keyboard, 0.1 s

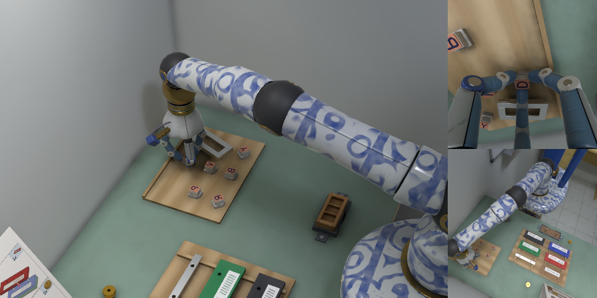R -141 1213 1194, 0 100 -1, -27 1 96, 21, tips 0 -19 146, 16 9 146, -16 9 146. Base. Camera 1247, -3 71 71, 100 5 0

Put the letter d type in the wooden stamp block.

> r13 x15
